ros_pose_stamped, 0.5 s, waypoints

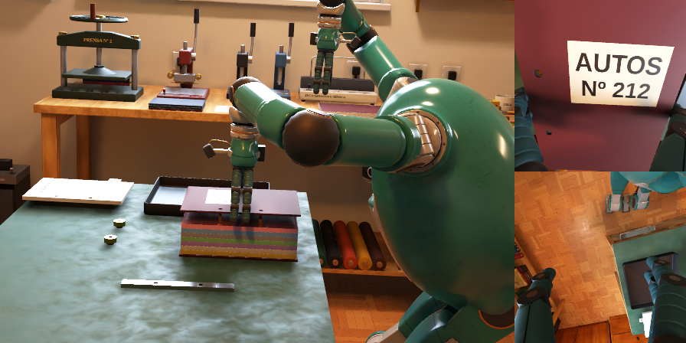R 308 -226 281, 0 0 -100, 0 100 0, 126, tips 0 -75 146, 12 74 147, -12 74 147. L 401 276 82, 1 0 -100, 22 -98 0, 126, tips 0 95 131, 12 -95 133, -12 -96 133. Base. Camera 69 1699 538, 20 -95 -25, -97 -22 5
right_pose: {position: {x: 0.3083, y: -0.2262, z: 0.2806}, orientation: {x: -0.001, y: 1.000, z: 0.001, w: 0.001}}
right_gripper: {position: 0.1261}
right_thumb: {thumb_x: 0.0000, thumb_y: -0.0749, thumb_z: 0.1456}
right_index: {index_x: 0.0115, index_y: 0.0736, index_z: 0.1467}
right_middle: {middle_x: -0.0115, middle_y: 0.0736, middle_z: 0.1467}
left_pose: {position: {x: 0.4012, y: 0.2761, z: 0.0819}, orientation: {x: -0.994, y: -0.110, z: -0.007, w: 0.001}}
left_gripper: {position: 0.1261}
left_thumb: {thumb_x: 0.0000, thumb_y: 0.0949, thumb_z: 0.1313}
left_index: {index_x: 0.0115, index_y: -0.0955, index_z: 0.1334}
left_middle: {middle_x: -0.0115, middle_y: -0.0955, middle_z: 0.1333}
base: {forward: 0.0000, left: 0.0000, turn_left: 0.000}

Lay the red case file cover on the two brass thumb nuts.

right_pose: {position: {x: 0.3093, y: -0.2267, z: 0.2804}, orientation: {x: 0.000, y: 1.000, z: 0.000, w: 0.001}}
left_pose: {position: {x: 0.4208, y: 0.2805, z: 0.1219}, orientation: {x: -0.994, y: -0.113, z: -0.005, w: 0.001}}
left_thumb: {thumb_x: 0.0000, thumb_y: 0.0857, thumb_z: 0.1371}
left_index: {index_x: 0.0115, index_y: -0.0879, index_z: 0.1384}
left_middle: {middle_x: -0.0115, middle_y: -0.0879, middle_z: 0.1383}
base: {forward: 0.0001, left: -0.0003, turn_left: 0.000}
